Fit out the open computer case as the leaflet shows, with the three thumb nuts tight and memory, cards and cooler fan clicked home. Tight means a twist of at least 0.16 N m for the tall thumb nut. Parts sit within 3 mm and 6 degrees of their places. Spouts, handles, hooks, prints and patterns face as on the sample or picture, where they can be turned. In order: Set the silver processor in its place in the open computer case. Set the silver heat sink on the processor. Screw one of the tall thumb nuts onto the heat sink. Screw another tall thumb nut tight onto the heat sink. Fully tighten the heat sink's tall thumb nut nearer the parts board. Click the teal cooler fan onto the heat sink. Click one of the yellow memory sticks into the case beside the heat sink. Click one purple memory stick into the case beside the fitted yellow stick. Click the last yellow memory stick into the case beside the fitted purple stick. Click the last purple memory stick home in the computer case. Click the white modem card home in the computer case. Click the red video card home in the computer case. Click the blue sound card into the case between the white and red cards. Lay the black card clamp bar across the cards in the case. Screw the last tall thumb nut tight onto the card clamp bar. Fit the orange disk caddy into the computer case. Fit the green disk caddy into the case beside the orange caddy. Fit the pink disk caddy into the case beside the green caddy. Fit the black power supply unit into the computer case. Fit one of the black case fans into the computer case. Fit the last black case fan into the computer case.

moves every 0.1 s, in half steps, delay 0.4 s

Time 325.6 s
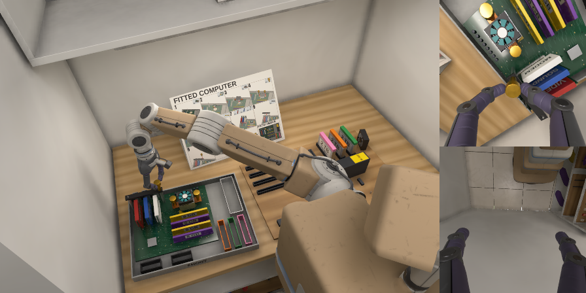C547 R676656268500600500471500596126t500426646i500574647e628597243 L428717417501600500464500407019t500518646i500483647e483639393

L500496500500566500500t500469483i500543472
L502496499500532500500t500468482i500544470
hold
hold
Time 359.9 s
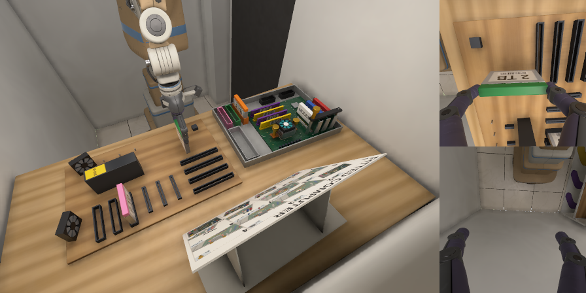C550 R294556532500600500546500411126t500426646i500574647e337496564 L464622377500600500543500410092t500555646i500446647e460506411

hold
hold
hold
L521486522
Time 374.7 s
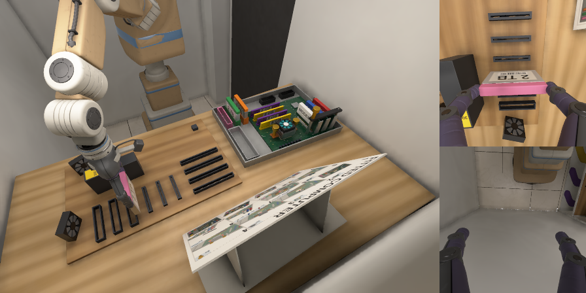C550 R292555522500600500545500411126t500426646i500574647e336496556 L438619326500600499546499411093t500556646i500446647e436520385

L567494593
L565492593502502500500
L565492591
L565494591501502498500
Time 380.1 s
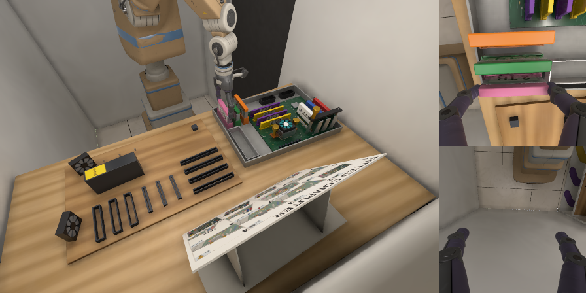C550 R292555522500600500545500411126t500426646i500574647e336496555 L500631413500600499539499408093t500557646i500447646e471516399

Lt500507500i500493501
Lt500504500i500494500
Lt500500501i500498500
hold
L501486504
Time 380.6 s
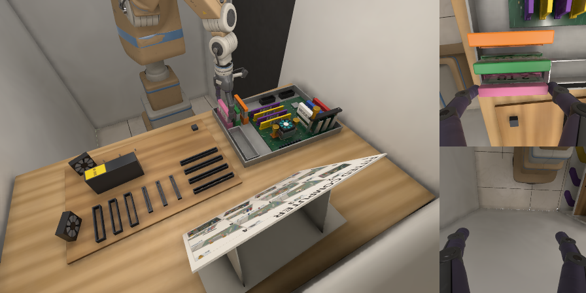C550 R292556522500600500545500411126t500426646i500574647e336496555 L500631413500600499539499408102t500561645i500442646e471516399

L501472504t500499500
L500464502
L500466502
L500480502
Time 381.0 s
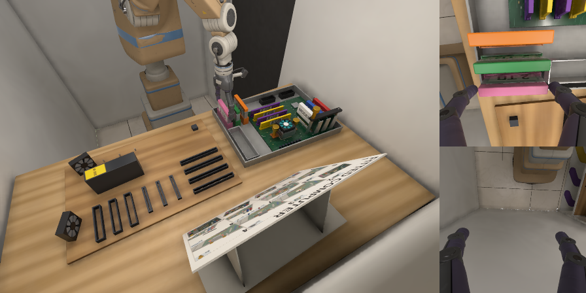C550 R292555522500600500545500411126t500426646i500574647e336496555 L500630413500600499539499408107t500562646i500439647e470515399

hold
hold
hold
L512490481t500506500i500494500
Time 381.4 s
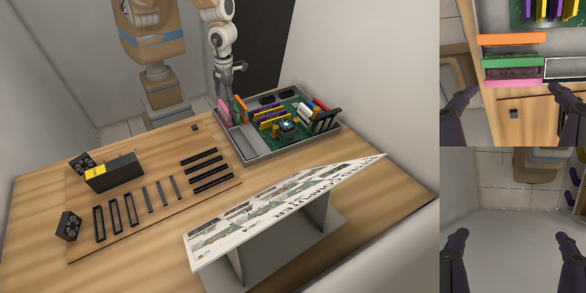C550 R292556522500600500545500411126t500426646i500574647e336496555 L500624413500600499539499408106t500562646i500439647e467511400

L523486460t500517497i500482497
L527494450t500526490i500472489
L524506455t500521490
L514506474500500500500t500513493
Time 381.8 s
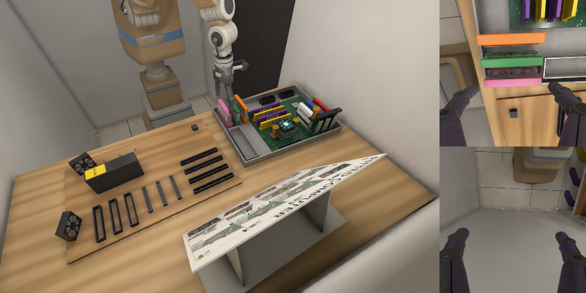C550 R292555522500600500545500411126t500426646i500574647e336496555 L501623411500600499539499408109t500563646i500438647e467511400

Lt500506497
Lt500502499
L501496504
hold
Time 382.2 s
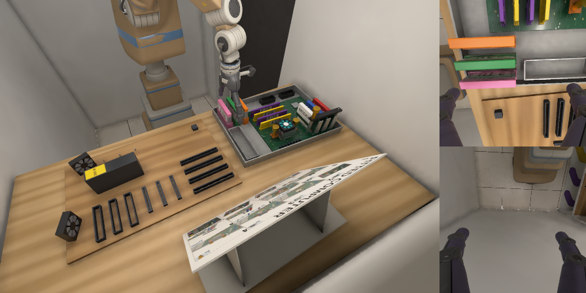C550 R292555522500600500545500411126t500426646i500574647e336496555 L506624402500600500539500408126t500589637i500412637e467513399

hold
B501496500
B505484500
B510471501
B513464501
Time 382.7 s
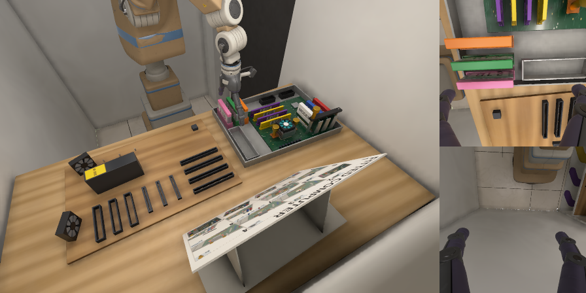C550 R292556522500600500545500411126t500426646i500574647e336496555 L506624402500600500539500408126t500591635i500410636e467512399

B513464500
B509475500
B504489500
hold
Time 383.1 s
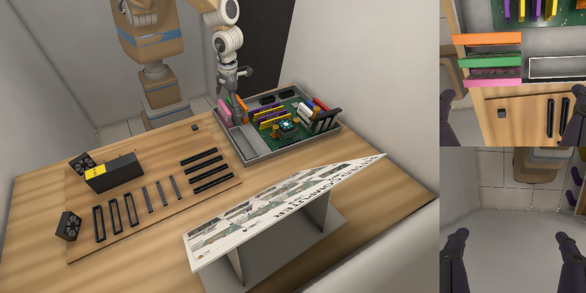C550 R286555528500600500545500411126t500426646i500574647e327496564 L500624408500600500539500408126t500591635i500410636e459512407

hold
hold
hold
hold
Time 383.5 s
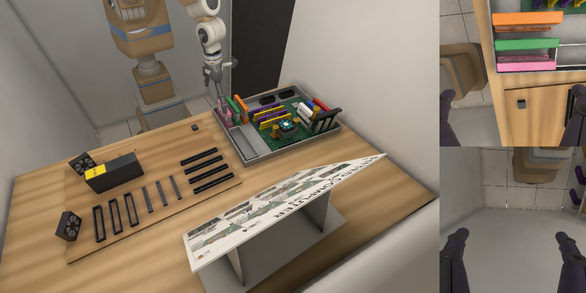C550 R278556536500600500545500411126t500426646i500574647e323496568 L492623415500600499539499408126t500591636i500410636e455513412

hold
hold
hold
hold
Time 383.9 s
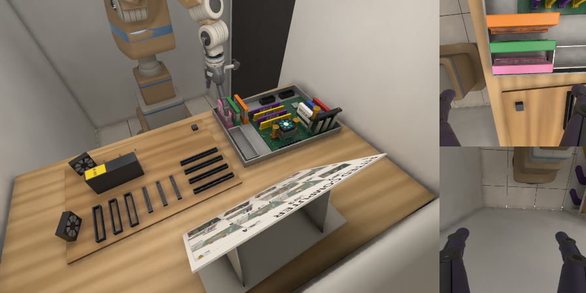C550 R279556535500600500545500411126t500426646i500574647e323496568 L493623415500600500539500408126t500591636i500410636e454512412

L478490485500512500500
L456484461500524500500
L438480445500532500500
L427478433500540500500
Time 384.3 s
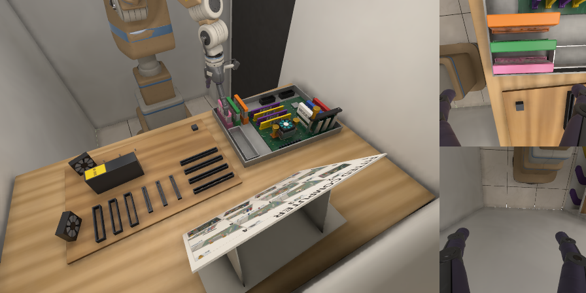C550 R279555535500600500545500411126t500426646i500574647e323496568 L493624415500600500539500408126t500591636i500410636e454512412

L422480430500544500500
L420484431499544502500
L419488429499542502500
L419492427498542500500
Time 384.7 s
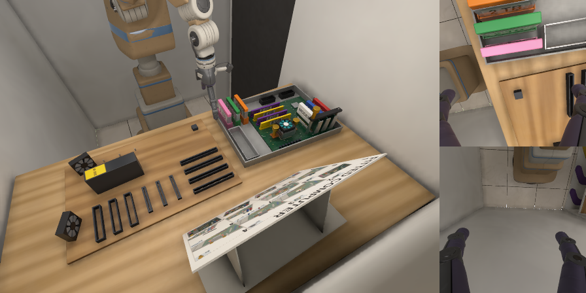C550 R279556535500600500545500411126t500426646i500574647e323496568 L482621405500600500521500402126t500591636i500410636e441508409

L419494427498544500500
L419494427499544502500e450510487
L419494429500544502500
L420494431498544500500
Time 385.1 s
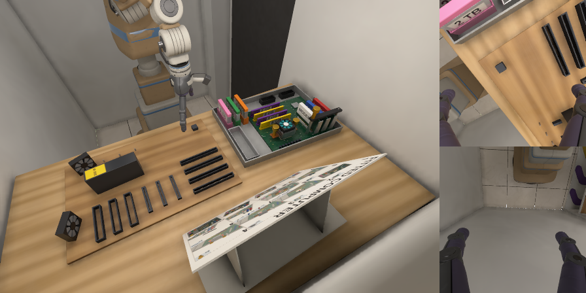C550 R279555535500600500545500411126t500426646i500574647e323496568 L465618389500600500489500401126t500591636i500410636e428506408

L419494429498544500500
L421494428499542502500
L419496429499542502500
L421496428498542500500
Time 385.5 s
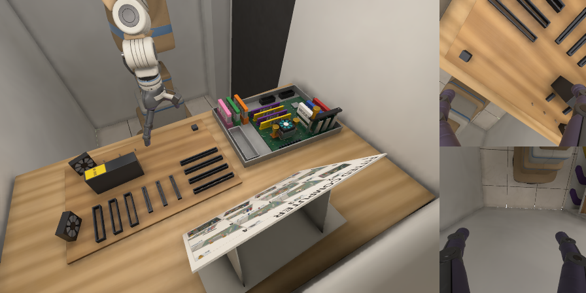C550 R279555535500600500545500411126t500426646i500574647e323496568 L447618372500600501456501410126t500591636i500410636e418509405

L422500430498542500500
L427508435499540502500
L448514455499528502500
L471518474498518500500
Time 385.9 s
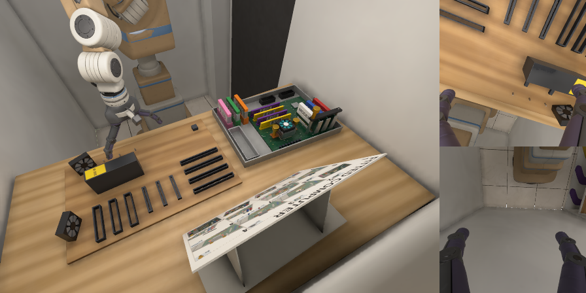C550 R279555535500600500545500411126t500426646i500574647e323496569 L429617356500600501430501429126t500591636i500410636e413514402

L487512489
hold
hold
hold
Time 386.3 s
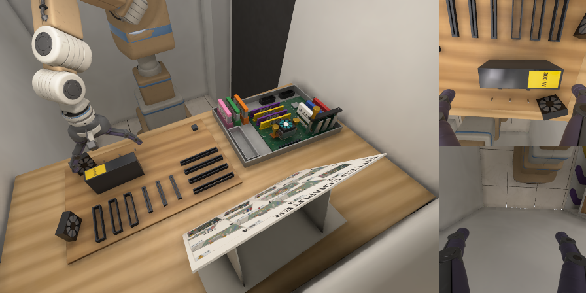C550 R279555534500600500545500411126t500426646i500574647e323496569 L415620344500600501414501449126t500591636i500410636e410523397

hold
hold
L501506504
L503516503
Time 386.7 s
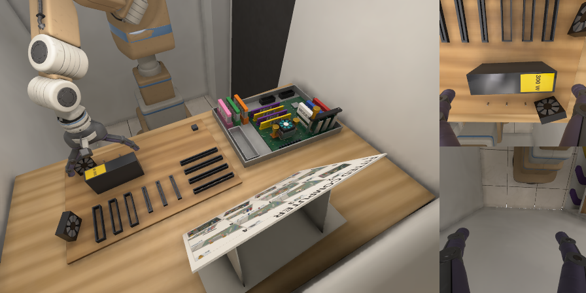C550 R279555535500600500545500411126t500426646i500574647e323496569 L414622342500600500413500451126t500591636i500410636e410523396

L503520503
L501522504
L501520504
L501518504
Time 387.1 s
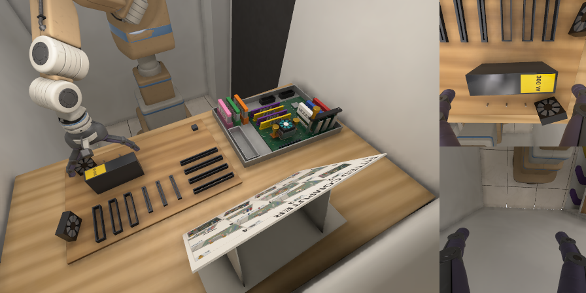C550 R279555535500600500545500411126t500426646i500574647e323496569 L414624342500600500413500451126t500591636i500410636e410525396

L501508504
L501500504
hold
hold
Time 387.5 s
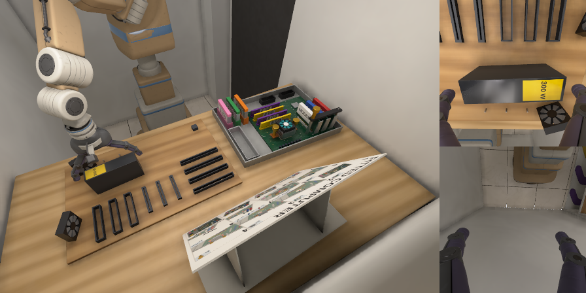C550 R279555535500600500545500411126t500426646i500574647e323496569 L414629343500600500413500451126t500591636i500410636e410528394

hold
hold
hold
L499496504
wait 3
Lt500494504i500504503
hold
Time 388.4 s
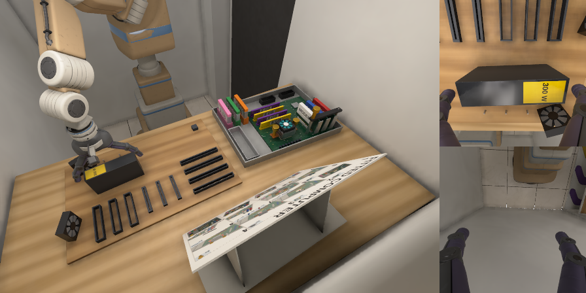C550 R279555535500600500545500411126t500426646i500574647e323496569 L414629343500600500413500451126t500591636i500410636e409528394

Lt500494504i500504503
Lt500496503i500504503
Lt500496503i500504503
Li500504503
Lt500500499i500499500
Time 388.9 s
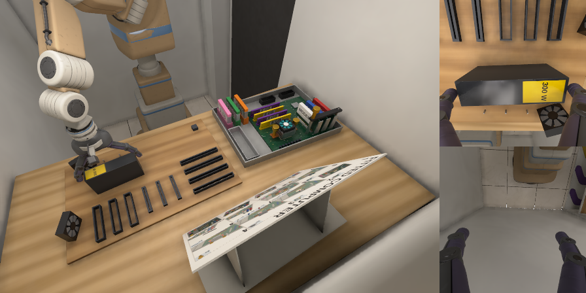C550 R279555535500600500545500411126t500426646i500574647e323496569 L414629343500600500413500451126t500585639i500413638e409528394

Lt500486505i500521508
Lt500470509i500546511
Lt500458509i500566506
L502490501i500564506
L501476504t500458509i500564506
L516462508500494500500t500458508
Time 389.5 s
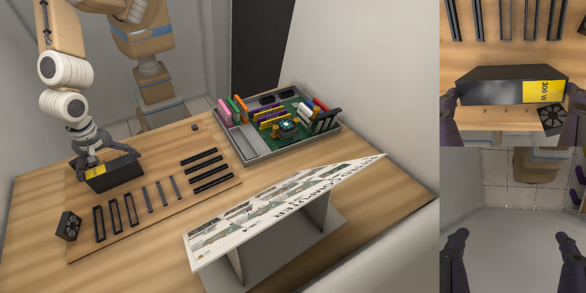C550 R279555535500600500545500411126t500426646i500574647e323496569 L414629343500600500413500451126t500580642i500418641e409528394

L541452519500484500500
L568458527500474500500
L579466531500468500500
L585478531500466500500
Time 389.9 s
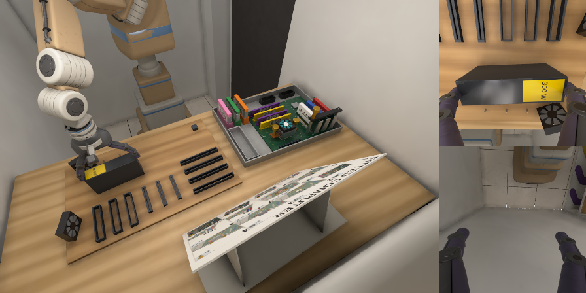C550 R279555534500600500545500411126t500426646i500574647e323496569 L415626343500600500414500449126t500580643i500419642e410525396

L585486531500464500500e534490504
L584488532500464498500e533494502
L584486534501466498500
L584486534502466500500
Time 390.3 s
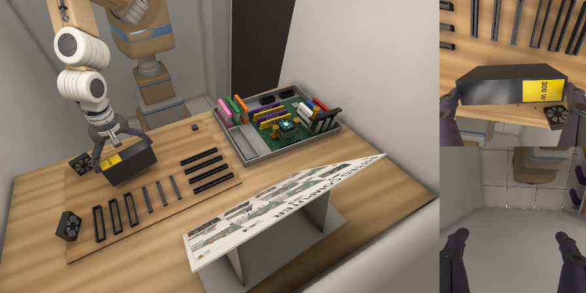C550 R279555535500600500545500411126t500426646i500574647e323496569 L432620349499600500427499431126t500580643i500419641e418518398

L586488533500466500500
L583490532500466498500
L586488533500466498500
L584488532500466498500
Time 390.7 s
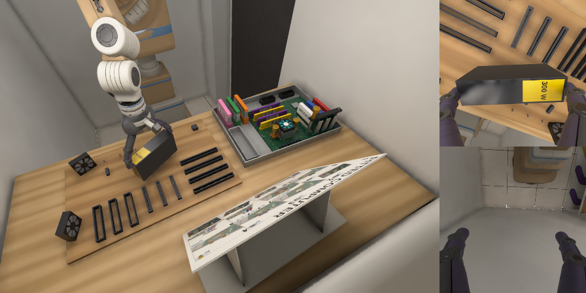C550 R279555535500600500545500411126t500426646i500574647e323496569 L450619355499600500448500414126t500580643i500419641e427516400

L586488533500466500500
L585488531502466500500
L585488531501466498500
L584488532500466498500
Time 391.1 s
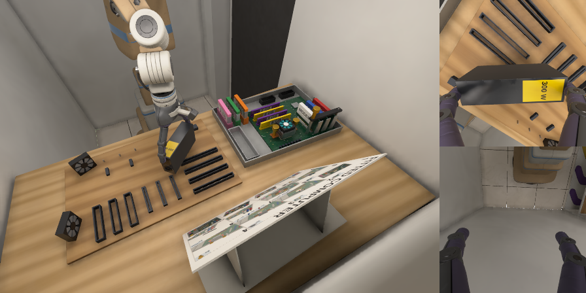C550 R279555535500600500545500411126t500426646i500574647e323496568 L468618362500600500472500404126t500580643i500419641e438515402

L582488532500466500500
L586488533500466500500
L586490533500466498500
L584494532500466498500
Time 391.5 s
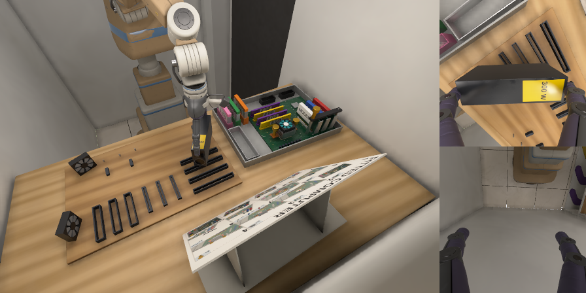C550 R279555535500600500545500411126t500426646i500574647e323496568 L487618368500600500498500400126t500580643i500419641e450517406

L581502530500466498500
L568510525500472498500
L548516520500482498500
L526512512500490498500
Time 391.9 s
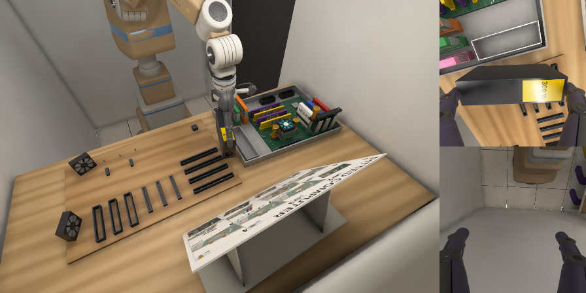C550 R279555535500600500545500411126t500426646i500574647e323496568 L505617375500600500524500403126t500580643i500419641e463521411

L510502506
hold
L499492502500500500500
hold
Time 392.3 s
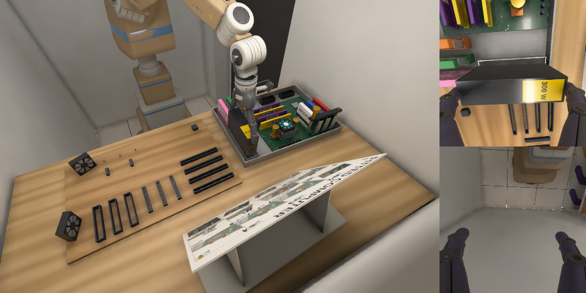C550 R279555535500600500545500411126t500426646i500574647e323496568 L516622378500600500539500408126t500580643i500419641e471527414

hold
hold
hold
hold
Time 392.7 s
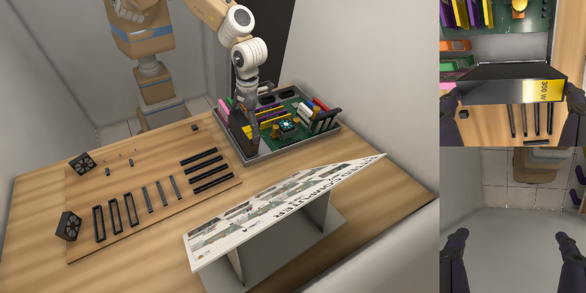C550 R279556535500600500545500411126t500426646i500574647e323496568 L516622379500600500539500408126t500580643i500419641e471528414

hold
hold
L503496503
L505502505498500499500
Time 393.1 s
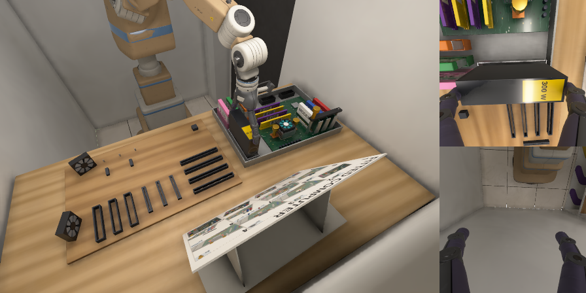C550 R279555535500600500545500411126t500426646i500574647e323496568 L516622378500600500539500408126t500580643i500419641e471528414

L503508503
L501508504
L499502504
hold
hold
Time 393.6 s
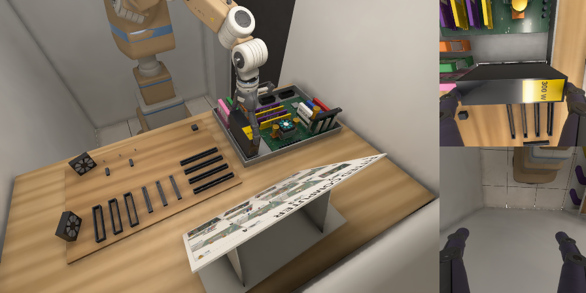C550 R279555535500600500545500411126t500426646i500574647e323496568 L517623379501600499539499408126t500580643i500419641e471529414

L500492502
hold
hold
L501500504
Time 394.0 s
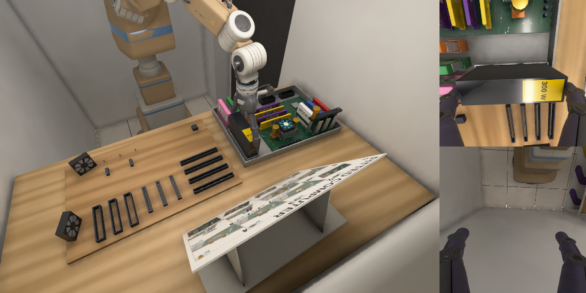C550 R279556535500600500545500411126t500426646i500574647e323496568 L517625379501600499539499408126t500580643i500419641e471529414

L501508504e509510502
L499512502e511512502
L499512502e510514500
L499508504e508512500
L501502504
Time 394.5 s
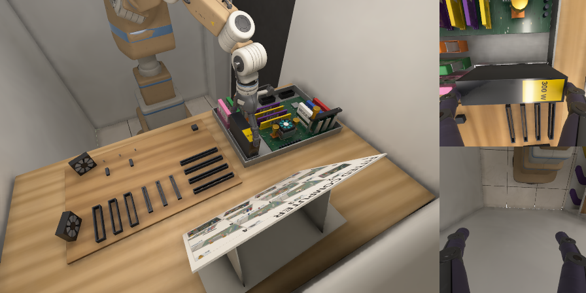C550 R279556535500600500545500411126t500426646i500574647e323496568 L517626379501600499539499408126t500580643i500419641e472530414

L500496502
hold
hold
L501498504t500468508i500547509
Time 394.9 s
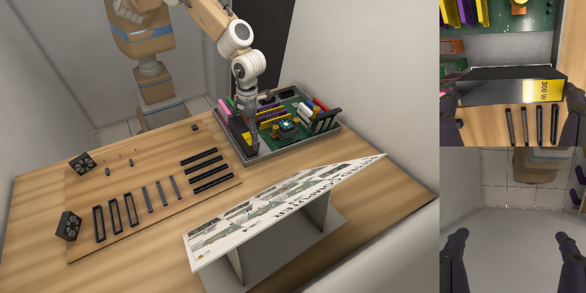C550 R279556535500600500545500411126t500426646i500574647e323496568 L517630379500600499539499408126t500580643i500419641e473532414

Lt500489504i500516506
Lt500501500i500499500
Lt500503499i500497498
Lt500504498i500495497
Lt500509492i500490493
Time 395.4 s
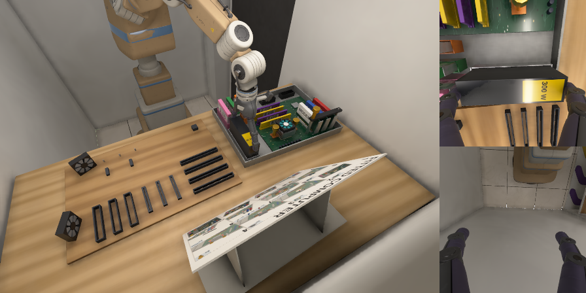C550 R279556535500600500545500411126t500426646i500574647e323496568 L517630379501600499539499408126t500580642i500419641e473532414

Lt500507494i500492494
Lt500503498i500498499
L499494502t500498502i500503503
L499482502
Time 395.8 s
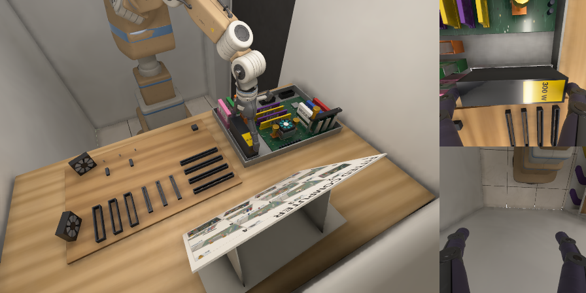C550 R279556535500600500545500411126t500426646i500574647e323496568 L517630379501600499539499408126t500587639i500413638e473532414

L500468502i500503502
L500462502502500501500
L500462502
L501476504
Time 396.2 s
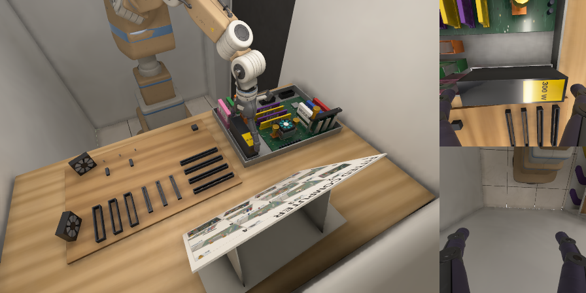C550 R279556535500600500545500411126t500426646i500574647e323496568 L517629379501600499539499408126t500589637i500411637e473531414

hold
hold
hold
hold
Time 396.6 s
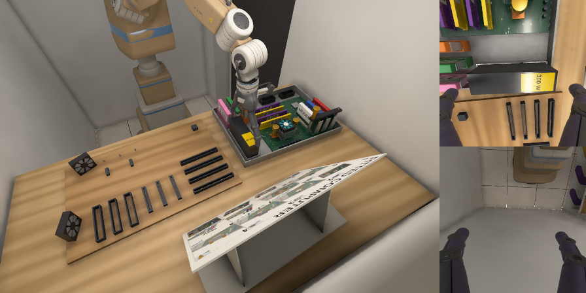C550 R279556535500600500545500411126t500426646i500574647e323496568 L517622379501600500539500408126t500588637i500413638e472528415

L481484498500504500500t500494504i500506504
L457474494500510500500t500488508i500512508
L428476490500518500500t500488507
L407486487500522500500t500489505i500512505
L395492484500524502500t500491502i500514502
L395498484499526502500i500512501
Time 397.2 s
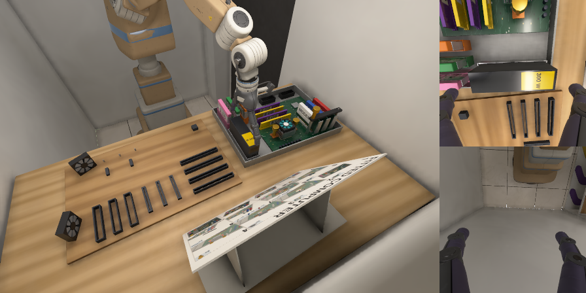C550 R279555535500600500545500411126t500426646i500574647e323496568 L514621378500600500537500407126t500585640i500415640e469524414

L397502483499526502500t500496500i500512500
L397500483500526502500t500496500i500512500
L395500484500524502500t500490500i500512500
L393500484500526502500t500490500i500512500
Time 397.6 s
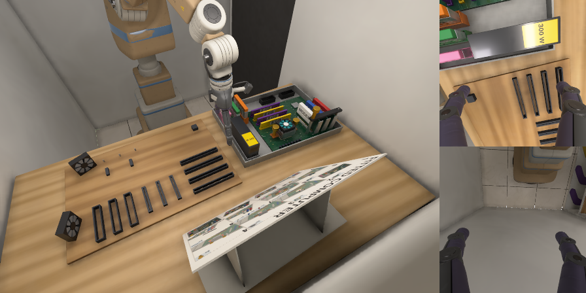C550 R279556535500600500545500411126t500426646i500574647e323496568 L493618374501600500521500402122t500571646i500432647e455515411

L395500484500526502500t500491500i500510500
L395500482499526502500t500493500i500505500
L397500481499524502500t500493500i500504500e444494489
L395500484500526502500t500492500
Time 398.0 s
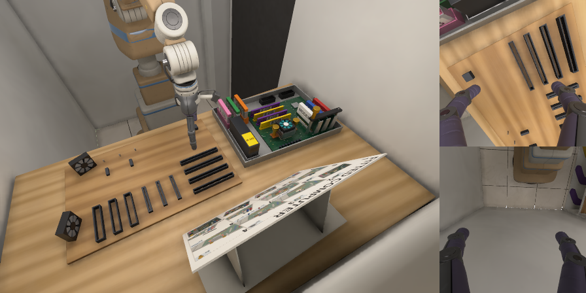C550 R279555535500600500545500411126t500426646i500574647e323496568 L471619370501600500502500400099t500562646i500446647e443510408

L395500484500526500500t500496500i500501500
L395500484498524500500t500493500i500517499
L395500484500524502500t500498500i500501500e468506493
L397500483500526502500t500497500i500498500e486512491
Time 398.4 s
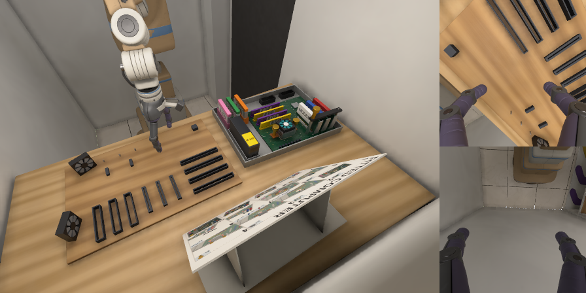C550 R279555535500600500545500411126t500426646i500574647e323496568 L447620366500600500482500402082t500552646i500454647e430509406

L397500483499526502500e489516486
L395498484499526502500e483522481
L393498484500526500500e477528479
L397502483500524500500e468536477
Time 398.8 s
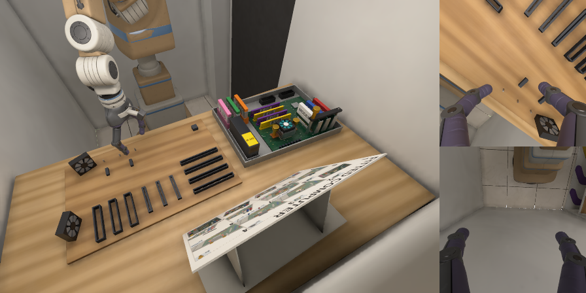C550 R279555535500600500545500411126t500426646i500574647e323496568 L424621361501600501464501407069t500547646i500461647e423510404

L397506483499524502500e458540477
L404512486499524502500e446540482
L432518491499516502500
L460520495499510502500
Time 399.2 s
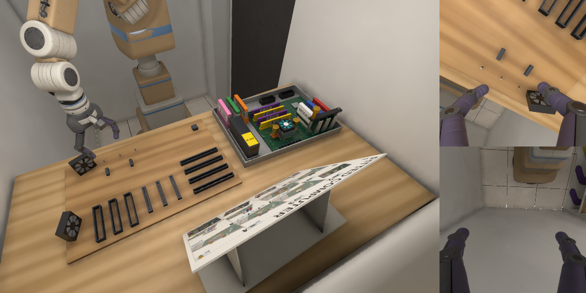C550 R279555535500600500545500411126t500426646i500574647e323496568 L401622357501600500446501416073t500546646i500456647e418515400

L482510500
L497500503
hold
L503496503500500500500
